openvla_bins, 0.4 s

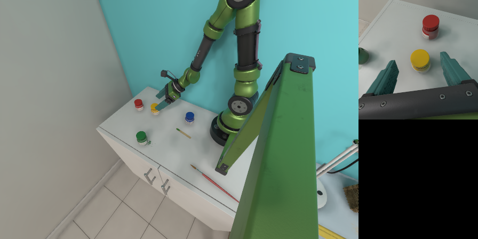R -107 -92 673, -74 47 48, -7 -77 64, 80. Camera 542, 0 -64 -77

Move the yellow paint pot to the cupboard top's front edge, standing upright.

121 135 136 128 128 128 218
